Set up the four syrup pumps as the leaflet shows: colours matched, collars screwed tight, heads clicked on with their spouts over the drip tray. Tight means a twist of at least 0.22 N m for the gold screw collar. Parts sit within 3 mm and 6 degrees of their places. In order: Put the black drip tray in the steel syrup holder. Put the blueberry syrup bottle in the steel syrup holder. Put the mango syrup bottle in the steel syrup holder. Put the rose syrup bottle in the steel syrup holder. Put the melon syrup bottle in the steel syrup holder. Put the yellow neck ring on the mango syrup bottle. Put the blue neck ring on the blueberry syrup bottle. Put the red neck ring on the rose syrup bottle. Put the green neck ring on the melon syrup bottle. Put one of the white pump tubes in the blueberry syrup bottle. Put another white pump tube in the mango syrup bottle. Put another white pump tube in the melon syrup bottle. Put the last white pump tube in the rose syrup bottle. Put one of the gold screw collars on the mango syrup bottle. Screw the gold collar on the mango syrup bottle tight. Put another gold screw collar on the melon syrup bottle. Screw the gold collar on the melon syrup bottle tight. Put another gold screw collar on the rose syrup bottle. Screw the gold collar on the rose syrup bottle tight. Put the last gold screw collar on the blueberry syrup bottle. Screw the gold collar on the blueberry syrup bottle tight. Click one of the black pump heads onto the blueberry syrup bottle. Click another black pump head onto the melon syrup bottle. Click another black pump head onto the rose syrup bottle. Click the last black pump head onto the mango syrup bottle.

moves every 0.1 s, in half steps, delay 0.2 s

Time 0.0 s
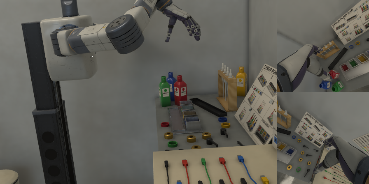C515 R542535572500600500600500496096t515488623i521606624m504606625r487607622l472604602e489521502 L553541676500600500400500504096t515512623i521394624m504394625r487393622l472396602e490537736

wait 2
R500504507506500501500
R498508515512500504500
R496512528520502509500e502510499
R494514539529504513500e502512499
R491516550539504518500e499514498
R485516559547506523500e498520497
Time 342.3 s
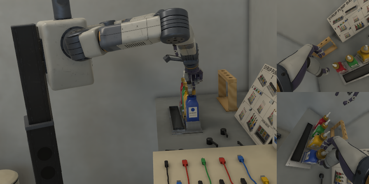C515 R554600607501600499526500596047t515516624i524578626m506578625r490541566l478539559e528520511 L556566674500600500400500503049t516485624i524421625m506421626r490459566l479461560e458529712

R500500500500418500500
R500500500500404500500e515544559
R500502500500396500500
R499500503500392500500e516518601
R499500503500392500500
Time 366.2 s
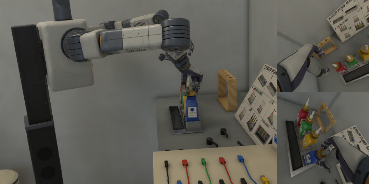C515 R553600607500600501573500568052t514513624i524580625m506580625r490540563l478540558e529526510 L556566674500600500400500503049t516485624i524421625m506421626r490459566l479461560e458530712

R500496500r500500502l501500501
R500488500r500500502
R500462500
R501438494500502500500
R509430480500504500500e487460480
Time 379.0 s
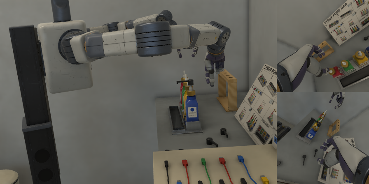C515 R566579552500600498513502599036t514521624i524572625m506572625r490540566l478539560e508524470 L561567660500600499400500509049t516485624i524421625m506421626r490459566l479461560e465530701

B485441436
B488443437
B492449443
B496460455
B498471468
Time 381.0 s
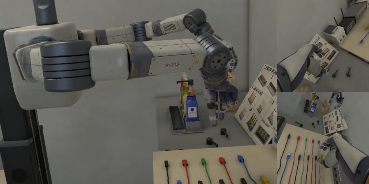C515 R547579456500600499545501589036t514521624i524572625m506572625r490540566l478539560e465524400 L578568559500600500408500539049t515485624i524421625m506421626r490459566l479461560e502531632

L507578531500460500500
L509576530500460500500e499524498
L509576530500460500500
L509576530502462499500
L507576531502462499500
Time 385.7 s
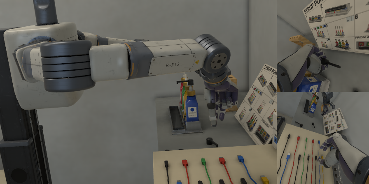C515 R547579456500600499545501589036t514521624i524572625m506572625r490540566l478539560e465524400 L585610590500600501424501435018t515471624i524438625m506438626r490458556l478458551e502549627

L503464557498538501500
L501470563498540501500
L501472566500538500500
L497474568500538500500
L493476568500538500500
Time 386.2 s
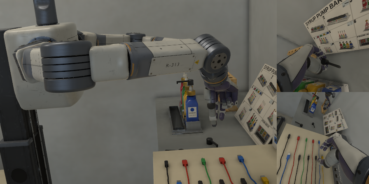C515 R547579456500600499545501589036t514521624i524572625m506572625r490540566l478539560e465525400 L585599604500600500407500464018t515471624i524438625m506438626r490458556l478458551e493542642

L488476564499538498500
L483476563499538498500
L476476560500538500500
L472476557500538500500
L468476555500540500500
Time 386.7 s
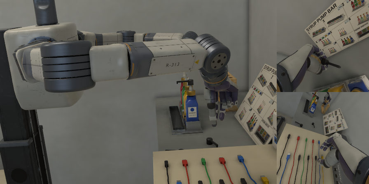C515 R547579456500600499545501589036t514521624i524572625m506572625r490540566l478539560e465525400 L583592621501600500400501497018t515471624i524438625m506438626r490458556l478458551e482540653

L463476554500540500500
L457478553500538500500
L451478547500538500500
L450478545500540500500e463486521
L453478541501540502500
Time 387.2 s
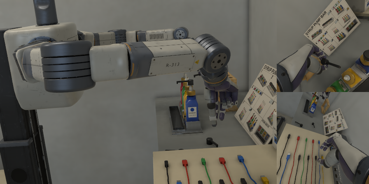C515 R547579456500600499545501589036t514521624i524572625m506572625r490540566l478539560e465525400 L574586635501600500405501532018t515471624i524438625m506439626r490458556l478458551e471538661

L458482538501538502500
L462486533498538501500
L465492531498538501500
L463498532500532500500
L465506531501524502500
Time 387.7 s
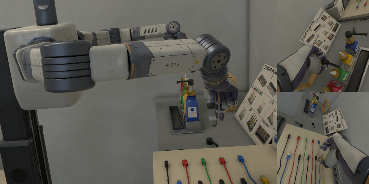C515 R547579456500600499545501589036t514521624i524572625m506572625r490540566l478539560e465525400 L563581645501600500420500560018t515471624i524438625m506439626r490458556l478458551e464536665

L477506519501514502500
hold
hold
hold
hold
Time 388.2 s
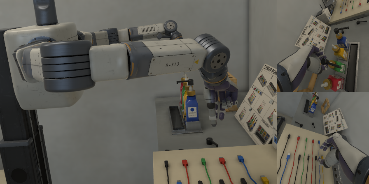C515 R547579456500600499545501589036t514521624i524572625m506572625r490540566l478539560e465525400 L555581652501600500435500576018t515471624i524438625m506439626r490458556l478458551e461537666

Lt502478493m499511495r499499500
L501504502t503476492i498511497m499512495
L503510501500498500500i498511496
L502514499
L499512498500498500500
L500512500
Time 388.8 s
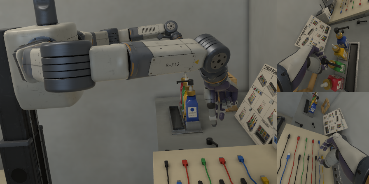C515 R547579456500600499545501589036t514521624i524572625m506572625r490540566l478539560e465525400 L556582652500600500434500576017t515471624i524438626m506439626r490457556l478458551e462537665

L500512500
L500512500
L500512500
L500514500
L500516500
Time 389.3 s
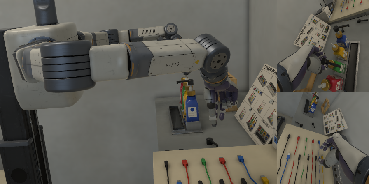C515 R547579456500600499545501589036t514521624i524572625m506572625r490540566l478539560e465525400 L556585652500600500434500575017t515471624i524438625m506439626r489457556l478458551e461538666

L501518502
L501520502
L500522500t501476492
L501526502
L501530502
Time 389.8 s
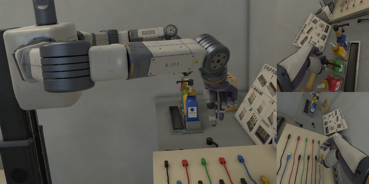C515 R547579456500600499545501589036t514521624i524572625m506572625r490540566l478539560e465525400 L556587652501600500434501575017t515471624i524438625m506439625r489457556l478458551e461538666

L503530501
L504502502500500500500
L502502503
hold
hold
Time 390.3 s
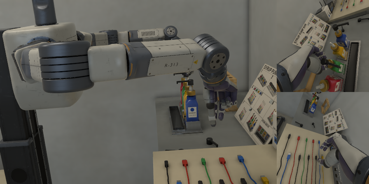C515 R547579456500600499545501589036t514521624i524572625m506572625r490540566l478539560e465525400 L555588651501600500434501575017t514471624i524438625m506439626r489457556l478458551e461539665

hold
hold
L501500502501500502500
L500496500t503476492i498512496m500513494
hold
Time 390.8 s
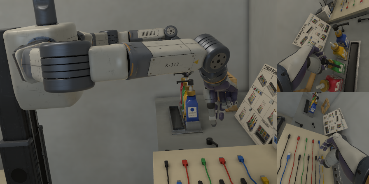C515 R547579456500600499545501589036t514521624i524572625m506572625r490540566l478539560e465525400 L556588652501600500434501575017t515471624i524438625m506439626r489457556l478458551e461539666

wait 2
Lt501488496i499506498m500506497
L500496500t499500500i499500500m500501500
L500494500t500502500i500498500m500498500
L500488500t500504500i500496500m500496500
L502472499500498500500t500509500i500490500m500487499r500501502l500501501
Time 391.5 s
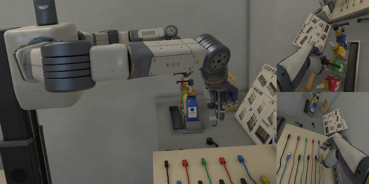C515 R547579456500600499545501589036t514521624i524572625m506572625r490540566l478539560e465525400 L556587652500600500434500575019t515472624i524438625m507438626r489457556l478458551e461538666

L503458493500494500500t500516500i500482500m500481499r500501504l501503503
L514466470500484500500t500511500i500486500m500485500l500501504
L526484446500476500500m500493500r500501506l500501503
L532498438500470500500i500499500l501501506
L533506439500466500500r500501505
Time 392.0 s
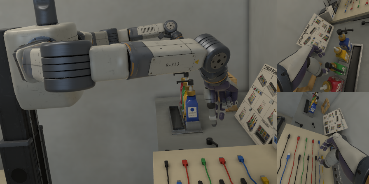C515 R547579456500600499545501589036t514521624i524572625m506572625r490540566l478539560e465525400 L558580648501600500428500569052t515487625i524420625m507419625r490458560l478460554e461537666

L533512435500462500500t500499500
L535516428500462500500
L537520420500462500500e534498483
L537520416499462498500
L530520413499462498500
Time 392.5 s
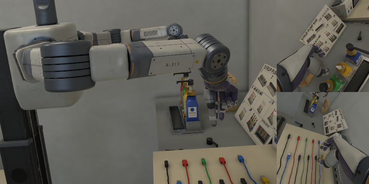C515 R547579456500600499545501589036t514521624i524572625m506572625r490540566l478539560e465525400 L567582630500600500410500543052t515487624i524420625m507419625r490460566l479461559e466538664

L523520415500462500500
L517520414500460500500
L512520413500460500500
L502522412500462500500
L496520411500462500500e552508456
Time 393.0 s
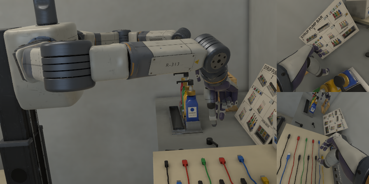C515 R547579456500600499545501589036t514521624i524572625m506572625r490540566l478539560e465525400 L573588608500600500400500509052t515487624i524420625m507419625r490460566l479461559e478539657

L489520410500462500500e554508450
L483520409500462500500e553512446
L479526414500460500500e554516438
L478530419500462500500
L480536430500462500500
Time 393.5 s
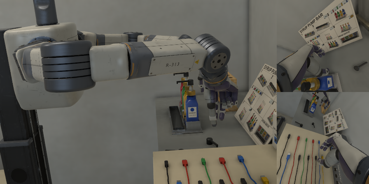C515 R547579456500600499545501589036t514521624i524572625m506572625r490540566l478539560e465525400 L571593584500600500403500475052t515487624i524420625m507419625r490460566l479461559e491542644

L482546438500462500500
L486552447500462500500
L488560454500462500500
L489568464500462500500
L491574475500462500500e513540442
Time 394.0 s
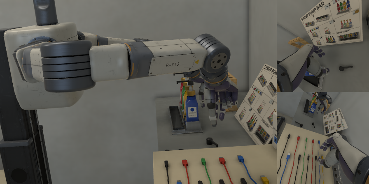C515 R547579456500600499545501589036t514521624i524572625m506572625r490540566l478539560e465525400 L566603569501600500416501446052t515487624i524420625m507419625r490460566l479461559e502549627

L495582484500464500500e508542445
L497586492500464500500e503544448
L498580497500468500500
L500564500500474500500
L500538500500486500500
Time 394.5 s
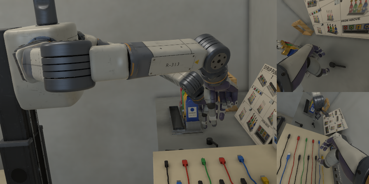C515 R547579456500600499545501589036t514521624i524572625m506572625r490540566l478539560e465525400 L564623562500600500439500421052t515487624i524420625m507419625r490460566l479461559e505561612

hold
hold
L500500500500500500500
hold
L500504500t500494500i500506500m500506500
L500522500t500488500i500512500m500512500
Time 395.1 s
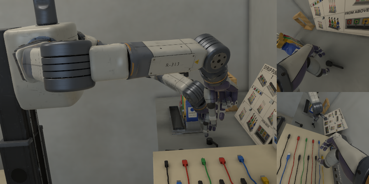C515 R547579456500600499545501589036t514521624i524572625m506572625r490540566l478539560e465525400 L564632562500600500449500414052t515487624i524420625m507419625r490460566l479461559e505566607

L497542499498498501500t500488500i500512500m500512500
L497548499t500489500i500512500m500512500
L499540498t500489500i500511500m500511500
L499522498i500506500m500505500
L500506500t500500499i499501499m500501499
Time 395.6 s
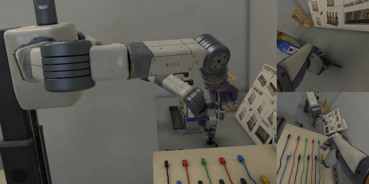C515 R547579456500600499545501589036t514521624i524572625m506572625r490540566l478539560e465525400 L564640562500600499450499414024t515473625i524435626m507434626r490460566l479461559e504569605

Lt501493497i499503498m499504498r500500499l500499499
Lt502485495i498508498m499508497r500500497l500500498
Lt502480493i499510497m499510496l501500497
Lt502481494r500500497l501500497
Lt502480494i499510497r500500497
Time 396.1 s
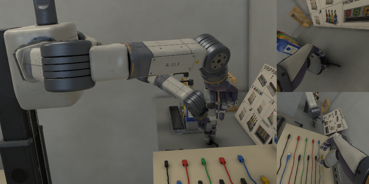C515 R547579456500600499545501589036t514521624i524572625m506572625r490540566l478539560e465525400 L564642562500600500450500414019t515471624i524437625m506437625r490460564l479461558e503570604

Lt502481494l501499498
Lr500500497l500500498
hold
Lr500499497l500500498
hold
L500496500
L500472500500508500500t501481494r500499498l500499499
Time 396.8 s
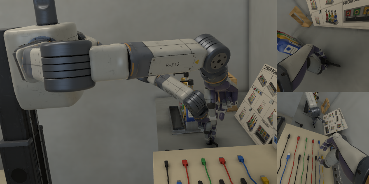C515 R547579456500600499545501589036t514521624i524572625m506572625r490540566l478539560e465525400 L564642562500600500450500414018t515470624i525438625m506437625r490460559l479461553e503570604

L500440500500516500500e509466530
L501410502500524500500e512450542
L500394500500532500500t502481494r500499499l500499499e509444549
L500386500500536500500e506440551
R500500500 L502386503501536502500e502438548
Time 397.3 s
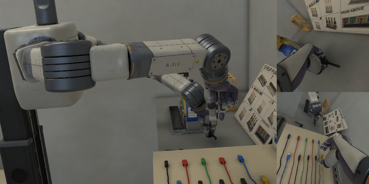C515 R547579456500600499545501589036t514521624i524572625m506572625r490540566l478539560e465525400 L564631562500600500441500419018t514470624i525438625m506437625r490458556l478460552e505564610

L503394512501536502500e495442553
L506400525500538500500e488442560
L508416540500540500500
L512426554498540501500
L517442572498538501500
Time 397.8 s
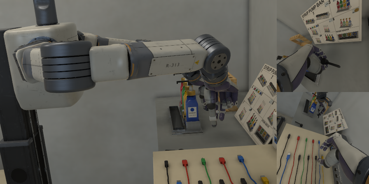C515 R547579456500600499545501589036t514521624i524572625m506572625r490540566l478539560e465525400 L564605564500600500420500440018t515470624i525438625m506437625r490457556l478459551e504549624

L522454585500538500500
L523470597500538500500
L524478607500538500500
L524486610500538500500e439484561
L522486611500536500500e443484552
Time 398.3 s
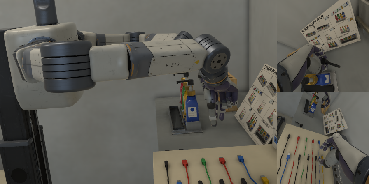C515 R547579456500600499545501589036t514521624i524572625m506572625r490540566l478539560e465525400 L569588584500600500403500475018t515470624i525438625m506437625r490457556l478459551e493541643

L516488613500536500500e446488546
L507490613500538500500i497510496e444494542
L499488612499538498500e451492535
L491486614499538498500
L481486613500538500500
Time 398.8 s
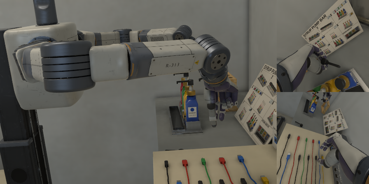C515 R547579456500600499545501589036t514521624i524572625m506572625r490540566l478539560e465525400 L574584613499600500400499509018t515470624i524438625m506437625r490457556l478459551e478538657

L474488610500538500500
L467490606500538500500
L461488604500536500500
L460488603502538499500
L461490600502538499500
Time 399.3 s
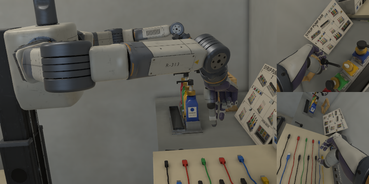C515 R547579456500600499545501589036t514521624i524572625m506572625r490540566l478539560e465525400 L569581642500600500409500542018t515470624i523438625m505437625r490457556l478459551e467537663

L466494589501540502500
L470500577501538502500
L477508561500530500500
L479516553500518500500
L487512532501508502500
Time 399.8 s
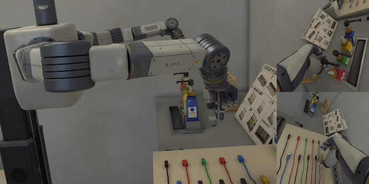C515 R547579456500600499545501589036t514521624i524572625m506572625r490540566l478539560e465525400 L559579667500600500428500570018t515470624i523438625m505437625r490457556l478459551e467537663

hold
L500500500
hold
Lt501479493i499511496m501510496
L500504500500502500500t502478492i498512496m501511495
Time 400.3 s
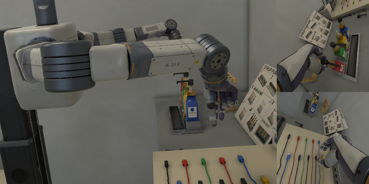C515 R547579456500600499545501589036t514521624i524572625m506572625r490540566l478539560e465525400 L556581674500600500435500576018t515470624i523438625m505437625r490457556l478459551e470538661

L499508498500506500500t502477492
L499512498500506500500i498512496m499511496
L501512497
L499512498
L499512498e497496502
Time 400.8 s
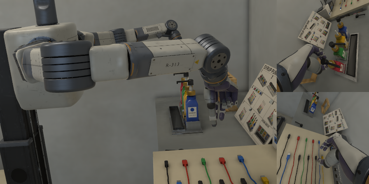C515 R547579456500600499545501589036t514521624i524572625m506572625r490540566l478539560e465525400 L556582674500600500437500578018t514470624i523438625m507437625r490457556l478459551e471538661

L500512500
L501510502
L500514500
L500516500
L501518502
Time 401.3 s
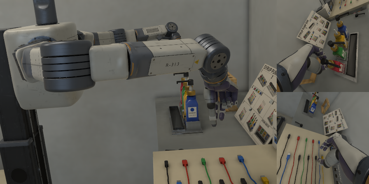C515 R547579456500600499545501589036t514521624i524572625m506572625r490540566l478539560e465524400 L556585674500600500437500578017t514470624i524438625m506437625r490457556l478459551e471538661

L501520502
L501522502
L501526502
L501528502
L501528502
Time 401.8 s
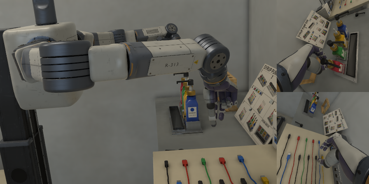C515 R547579456500600499545501589036t514521624i524572625m506572625r490540566l478539560e465524400 L556587674500600500437500578017t514470624i524439625m506437625r490457556l478459551e471539661

L502504503500500500500
hold
L504506502
L500506500501500502500
hold
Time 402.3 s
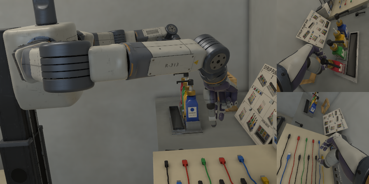C515 R547579456500600499545501589036t514521624i524572625m506572625r490540566l478539560e465525400 L556588674501600500437501578017t514470624i524439625m506437625r490457556l478459551e471540661

L501506502
L501504502
L501500502
L501496502
L501496502
